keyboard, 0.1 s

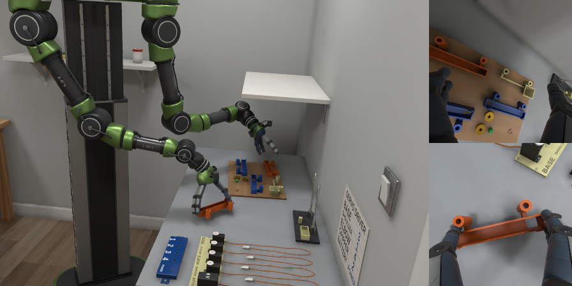R 36 711 1315, 25 88 -40, -85 1 -53, 126, tips 0 -77 144, 12 75 146, -12 79 144. L 286 622 1689, 53 83 -17, 25 -35 -90, 126, tips 0 88 138, 12 -87 138, -12 -87 138. Base. Camera 1556, 2 33 94, 100 -5 0

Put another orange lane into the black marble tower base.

R> x3 L> d6 f6 w20 i4 e2 j1
